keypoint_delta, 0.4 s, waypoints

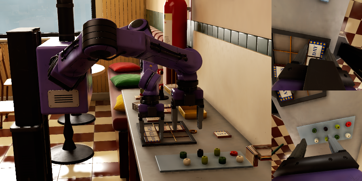R 160 414 1244, 0 100 0, 100 0 8, 72. L 50 512 1417, 1 98 -21, -100 -1 -9, 62. Base. Camera 1296, -1 23 97, 100 2 0

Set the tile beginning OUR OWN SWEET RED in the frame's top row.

R500500500 L505477513490499500509499502 B500500500
